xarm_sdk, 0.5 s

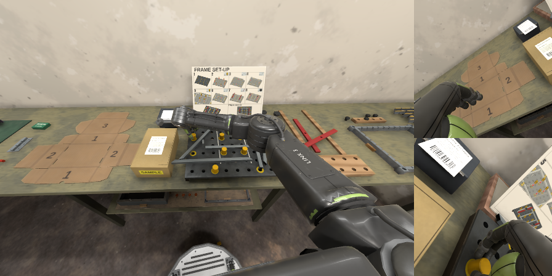R 630 -28 887, -2 -15 -99, 97 -23 1, 17, tips 16 32 124, 23 62 124, 6 66 126, -10 40 64, -21 39 58. L 303 432 1178, 0 0 -100, -100 0 0, 96, tips 15 12 123, 21 -106 124, 4 -106 125, -13 -107 122, -28 -104 102. Base. Head -10 45. Camera 102 -11 1389, 70 -13 -71, -18 -98 0
right.set_servo_cartesian([630.0, -28.1, 887.1, 179.4, 8.6, 76.9])
right.set_gripper_position(152)
right.move_thumb(15.7, 31.9, 124.1)
right.move_index(23.1, 62.2, 124.3)
right.move_middle(6.5, 66.0, 125.6)
right.move_ring(-9.7, 40.4, 64.0)
right.move_little(-21.2, 38.9, 57.8)
left.set_servo_cartesian([303.0, 431.5, 1177.9, 180.0, 0.0, -90.0])
left.set_gripper_position(850)
left.move_thumb(15.1, 12.0, 123.1)
left.move_index(21.1, -105.7, 124.2)
left.move_middle(4.0, -106.2, 125.3)
left.move_ring(-12.5, -106.9, 121.5)
left.move_little(-28.1, -104.4, 102.2)
base.move(0.0, 0.0, 0.0)
head.move(-10.1, 44.9)

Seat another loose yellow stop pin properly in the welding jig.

right.set_servo_cartesian([629.7, -28.7, 902.5, 179.6, 5.9, 76.9])
right.set_gripper_position(6)
right.move_thumb(14.8, 41.4, 120.9)
right.move_index(22.8, 59.8, 124.2)
right.move_middle(5.8, 57.5, 122.5)
right.move_ring(-9.6, 40.2, 58.4)
right.move_little(-20.6, 39.7, 53.3)
left.set_servo_cartesian([302.8, 431.7, 1177.9, 179.9, 0.0, -90.0])
base.move(0.0, -0.2, 0.0)
head.move(-10.0, 44.9)
